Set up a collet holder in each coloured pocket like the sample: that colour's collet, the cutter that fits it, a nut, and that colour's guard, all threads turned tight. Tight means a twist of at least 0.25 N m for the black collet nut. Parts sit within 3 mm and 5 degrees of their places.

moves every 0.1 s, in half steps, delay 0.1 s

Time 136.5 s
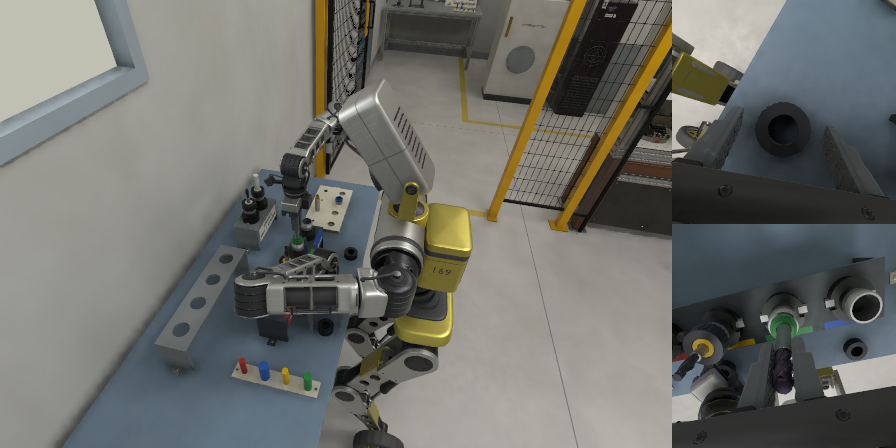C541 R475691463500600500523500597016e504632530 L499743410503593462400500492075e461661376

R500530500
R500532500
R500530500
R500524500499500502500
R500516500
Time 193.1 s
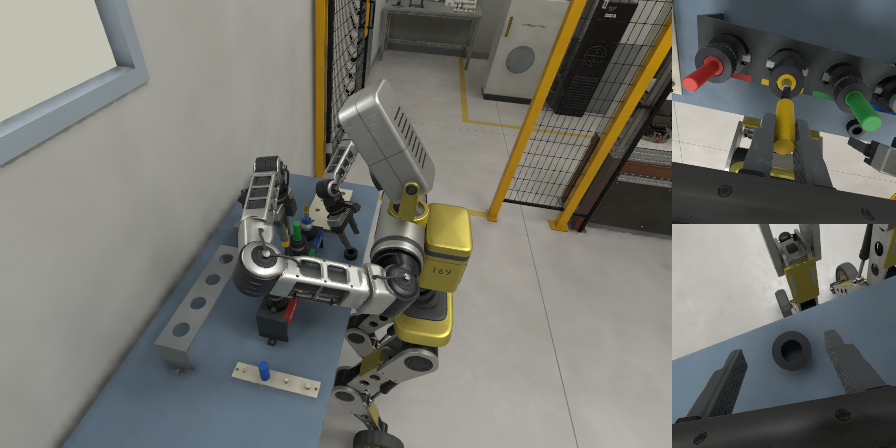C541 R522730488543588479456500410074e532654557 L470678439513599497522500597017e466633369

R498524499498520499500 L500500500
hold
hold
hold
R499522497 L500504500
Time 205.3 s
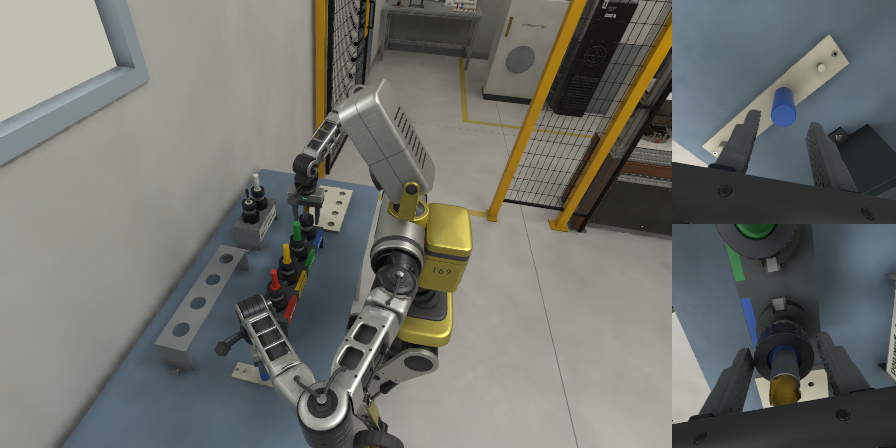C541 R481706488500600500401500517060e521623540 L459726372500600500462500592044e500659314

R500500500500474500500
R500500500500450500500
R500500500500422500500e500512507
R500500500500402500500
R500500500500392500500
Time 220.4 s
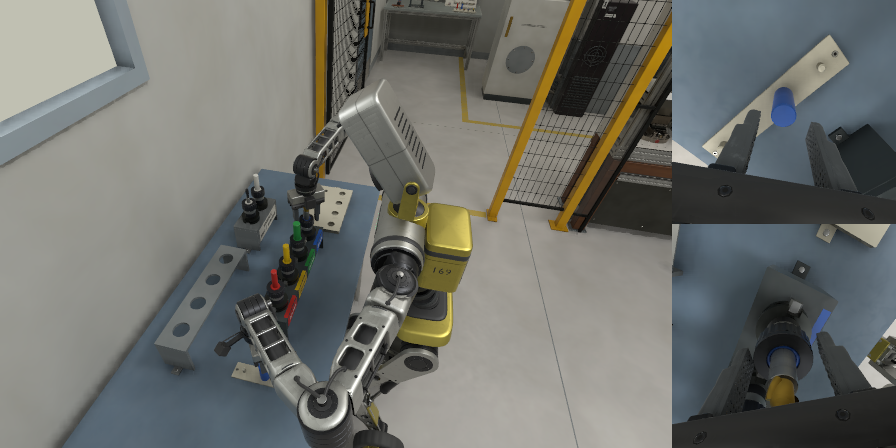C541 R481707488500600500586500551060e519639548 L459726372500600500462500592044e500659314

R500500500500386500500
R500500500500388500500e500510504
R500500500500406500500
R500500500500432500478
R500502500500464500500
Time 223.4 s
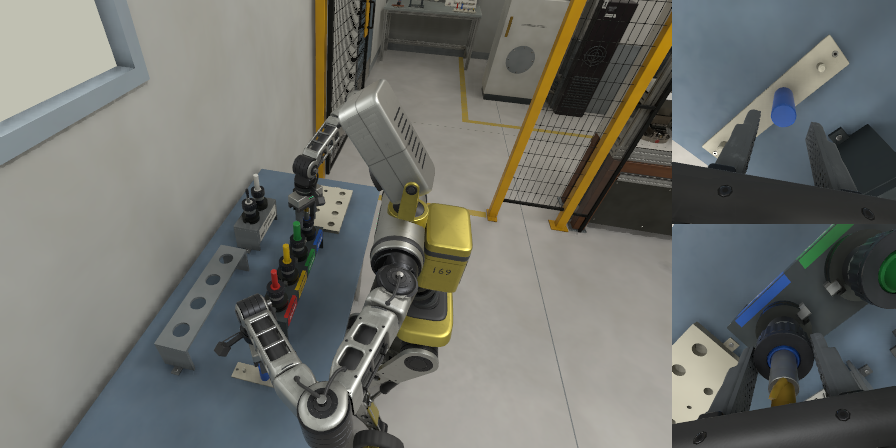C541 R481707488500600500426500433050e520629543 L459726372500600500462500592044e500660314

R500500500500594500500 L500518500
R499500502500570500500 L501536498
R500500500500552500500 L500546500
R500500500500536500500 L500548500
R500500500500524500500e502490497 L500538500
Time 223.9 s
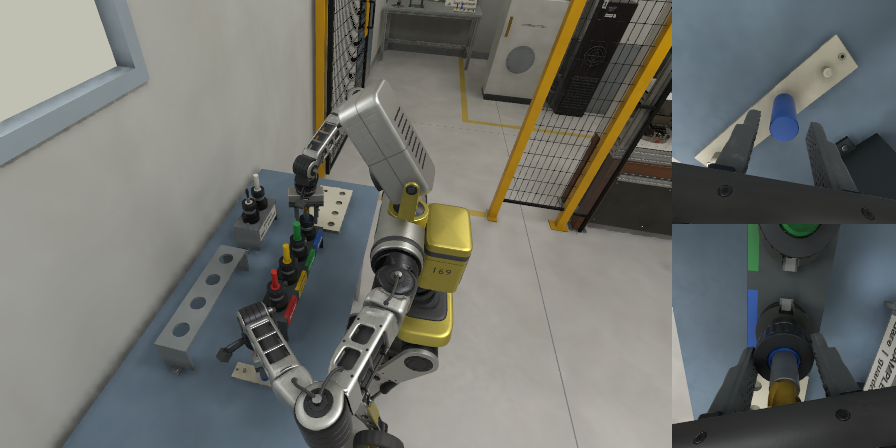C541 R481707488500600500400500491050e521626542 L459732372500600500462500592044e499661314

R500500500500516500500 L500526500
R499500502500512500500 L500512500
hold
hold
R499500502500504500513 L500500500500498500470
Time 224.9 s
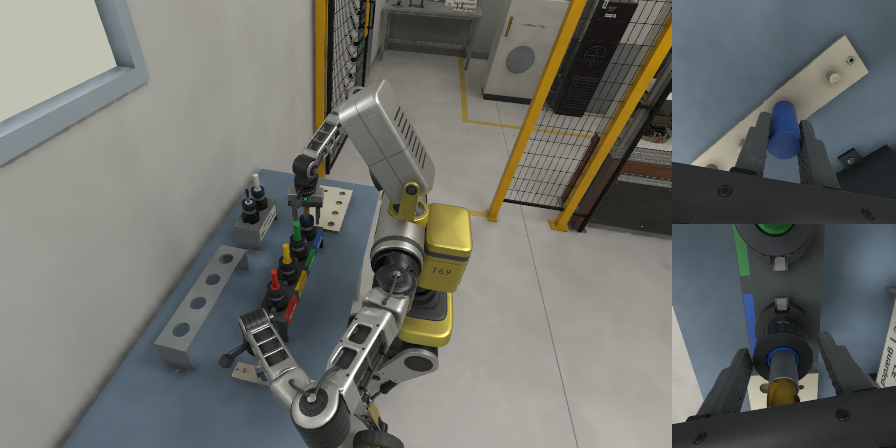C541 R481707488500600500400500505062e521624541 L459738372500600500461500592025e498662315

R501456498 L499456502
R500430500 L502430513500502500500
R501412503 L507412527498504499500e490476508
R502408508 L508406545498506499500e474470517
R504418521 L508408556500508500500e464466525
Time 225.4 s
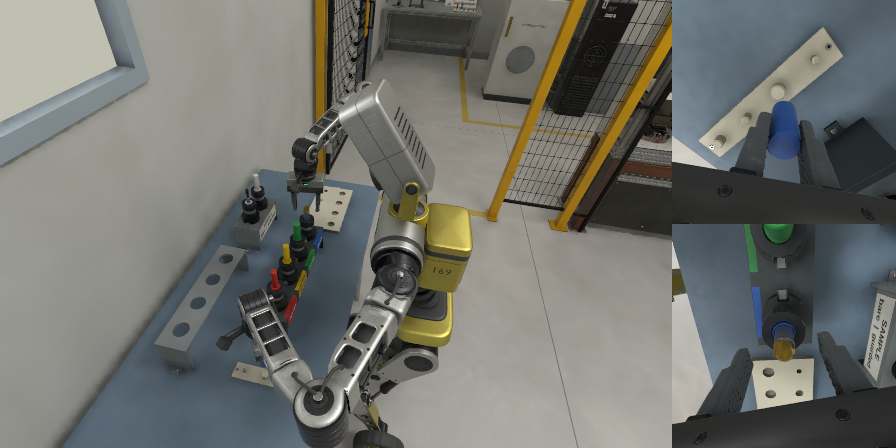C541 R481690488500600500400500505062e526620541 L460722376500600500463500593025e498659315

R510440550 L511412563500510500500
R515458579 L513412564500512500500
R518476599e566530546 L512414566500514500500
R517486604e562546549 L512414566500514500500
R517490604e556560547 L512414566501514498500
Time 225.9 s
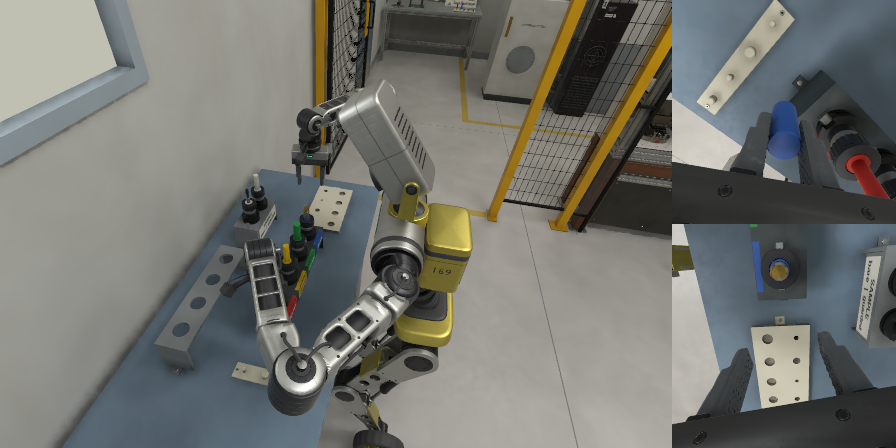C541 R484678506500600500400500505062e540623549 L463698393499600500473500596025e487649323

R519494605 L510416564501516498500
R518498602 L511422563500516500500
R514504593 L512432561500516500500
R511514567 L512456566500514500500
R507522539 L513480575500514500500e471468569
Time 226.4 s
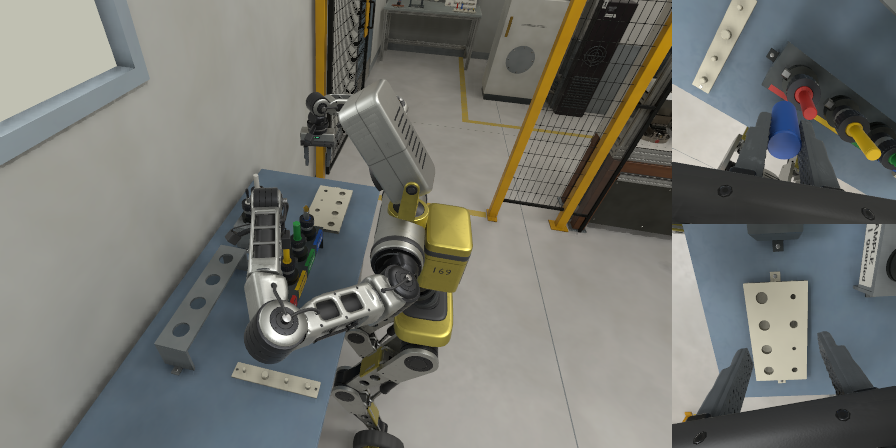C541 R489676530500600499400500505062e553637558 L466679408500600500485500599025e478637338

R501518517 L516496589500516500500e468472581
L518498602500516500500e469474594
L520498607500514500500
L520498607503514499500
L520498607503516499500
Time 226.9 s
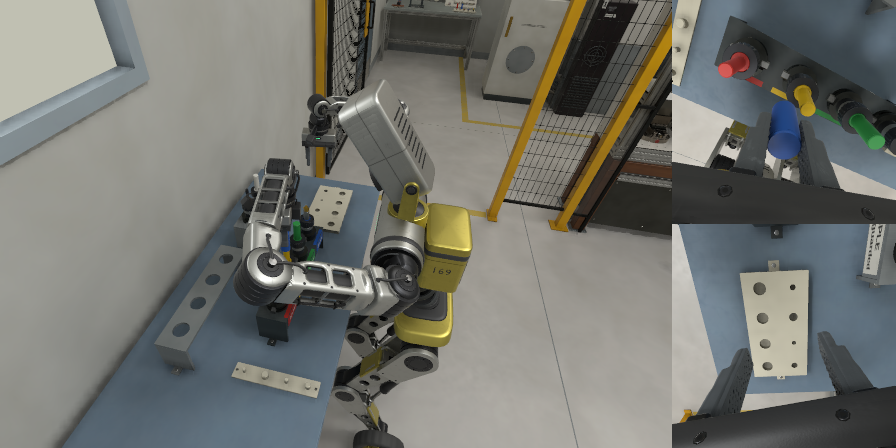C541 R490680535500600500400500505062e555641560 L471676435500600499500501600025e470630361

L520498607502516501500
L520498607500516500500e504488605
L520498607500516500500
L520498607502514501500
L521498606502512501500
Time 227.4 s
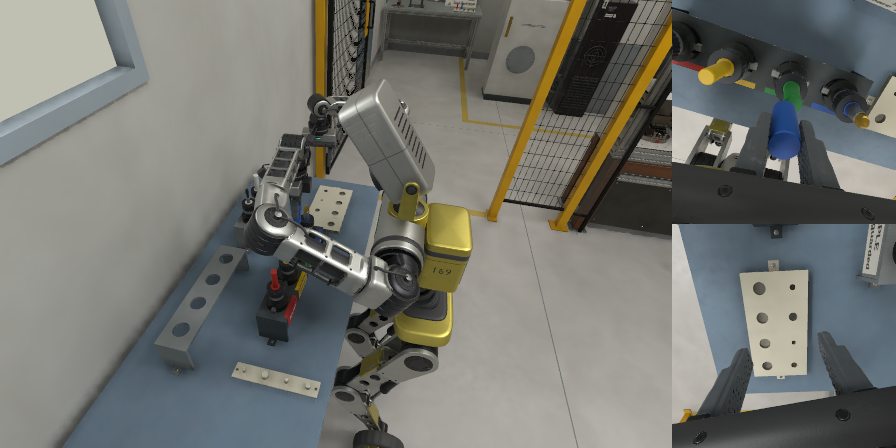C541 R490680535500600500400500505062e555640560 L476675464501600499515501599025e469627390

L518502602502510501500
L516508594502508501500
L511518567502506501500
L504524540502504501500
L500516516
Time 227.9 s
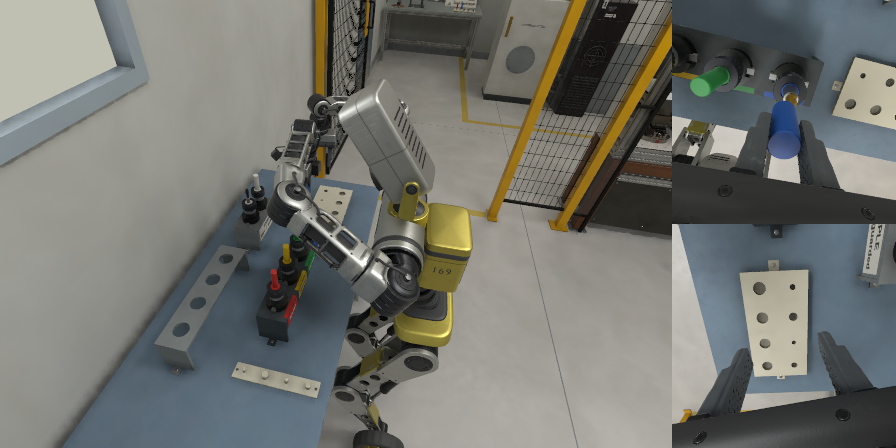C541 R490680535500600500400500505062e555640560 L481678487500600499523501597025e477630415

hold
hold
L498500499
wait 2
L500504500
L500508500
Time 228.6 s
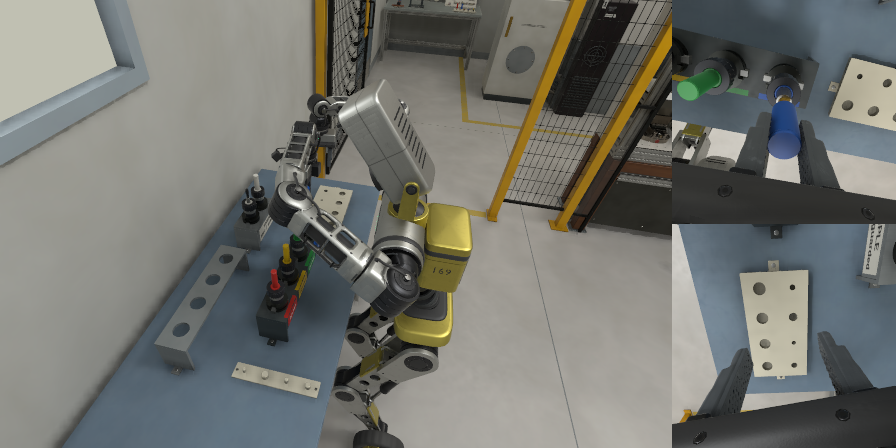C541 R490680535500600500400500505062e555640560 L481679488500600500523500597025e477631416

L500514500
L501520498
L501530498
L500540500
L500546500
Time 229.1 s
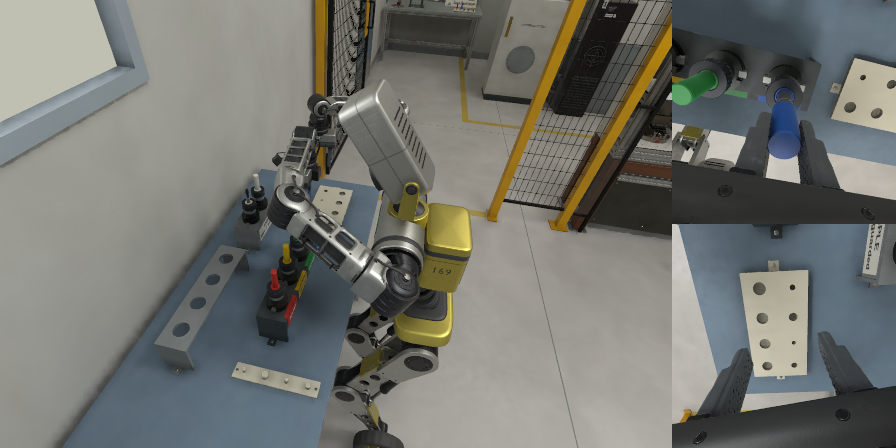C541 R490680535500600500400500505062e555640560 L481684488500600500523500597025e476633416

L502546501
L500534500
L500524500
L500516500
L500510500
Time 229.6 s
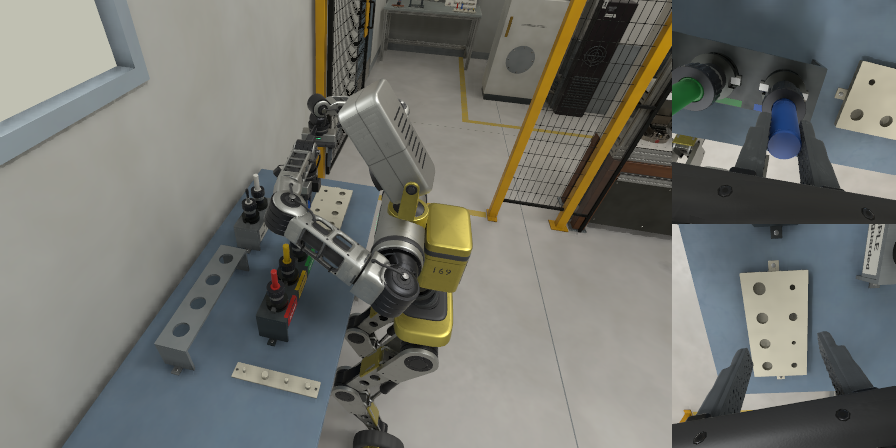C541 R490680535500600500400500505062e555640560 L481694488500600500523500597025e474638416

L500504500
L500504500
hold
hold
L500504500500500500513
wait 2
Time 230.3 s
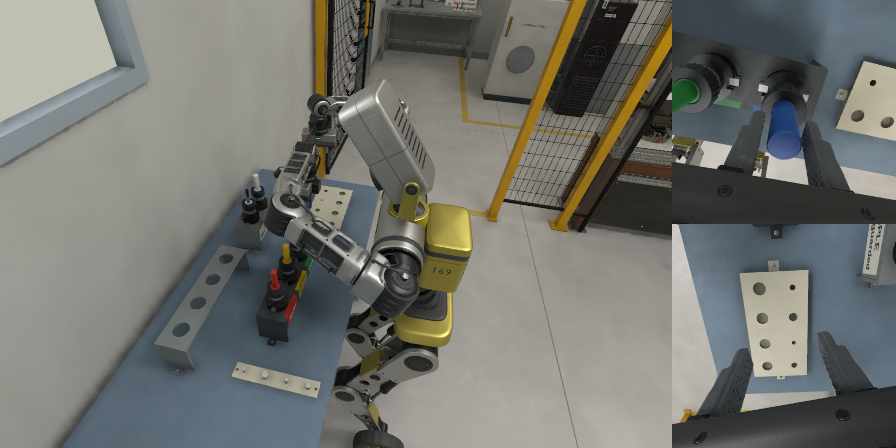C541 R490680535500600500400500505062e555640560 L481695488500600500523500597038e474639416

hold
L500488500e504488500
L500466500
L500440496
L502418485
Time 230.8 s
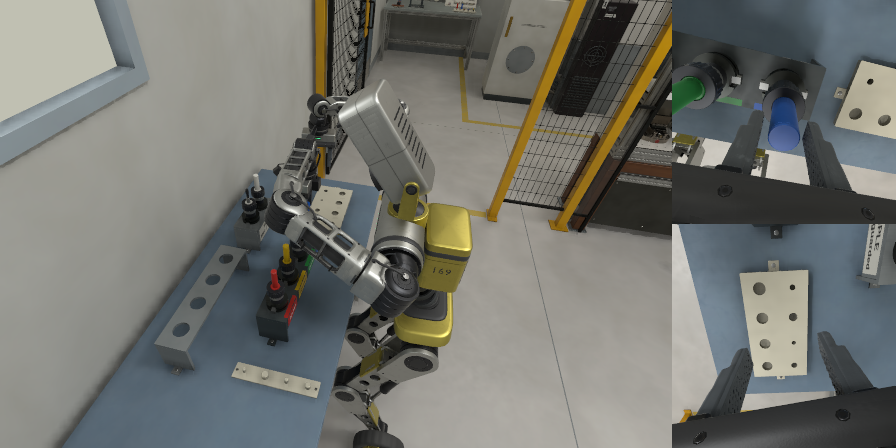C541 R490680535500600500400500505062e555640560 L481692488500600500523500597038e475636416

L505412464
L509418438
L512428418
L513436408
L512446407e492468416
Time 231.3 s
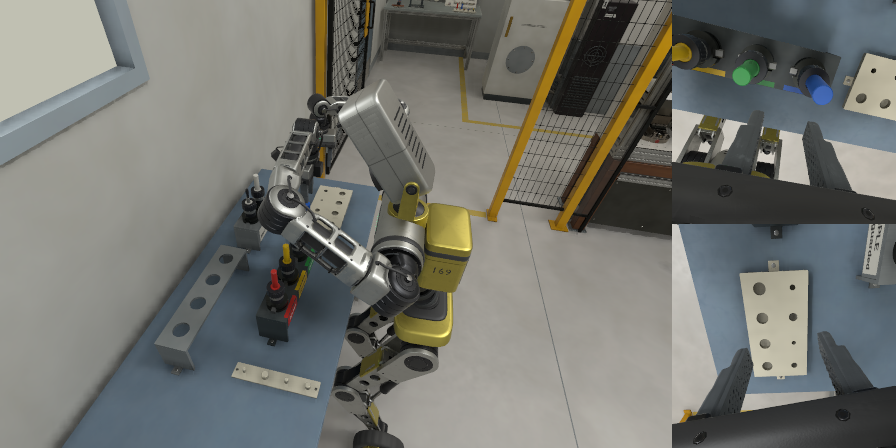C541 R490680535500600500400500505062e555640560 L483669473500600500523500597038e474626405

L512452409
L510468425
L509494447
L504508470
hold
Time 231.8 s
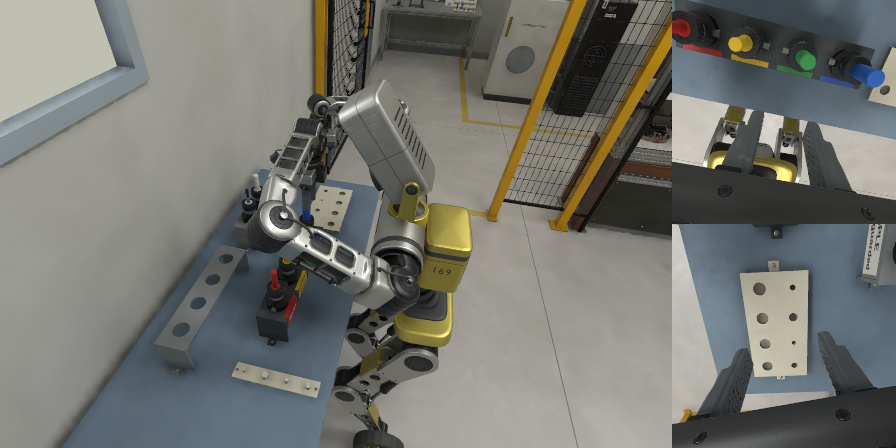C541 R490680535500600500400500505062e555640560 L486662454500600500523500597038e472621385

hold
hold
L500502500
hold
hold
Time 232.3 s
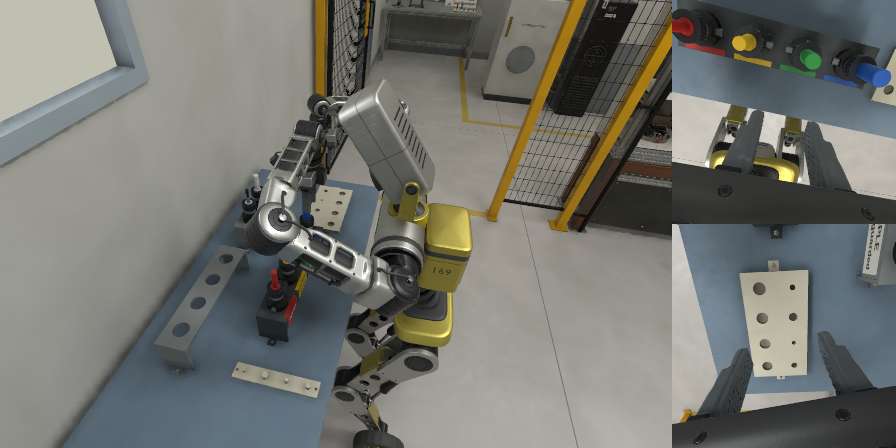C541 R490680535500600500400500505062e555640560 L486662453500600500523500597038e472622384

hold
hold
hold
hold
hold
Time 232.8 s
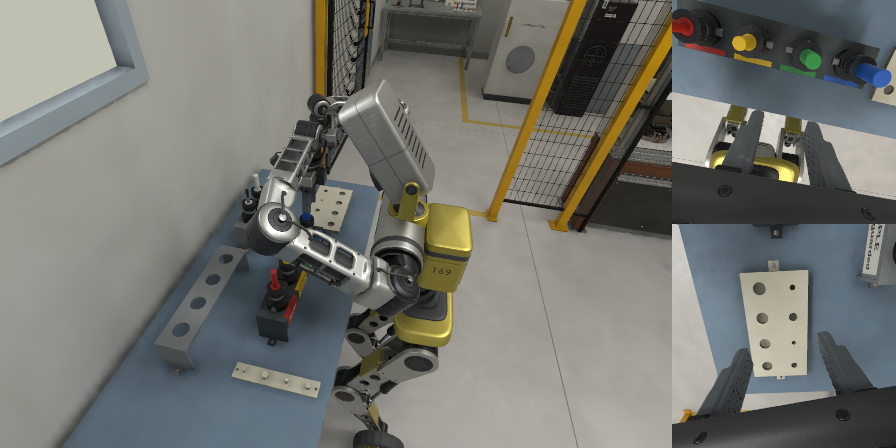C541 R490680535500600500400500505062e555640560 L486662453500600500523500597038e472622384

hold
hold
hold
hold
hold
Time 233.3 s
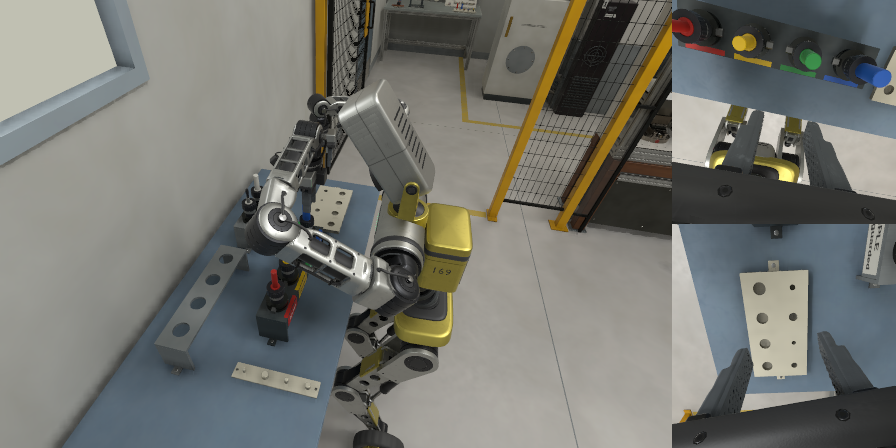C541 R490680535500600500400500505062e555640560 L486662453500600500523500597038e472622384

done
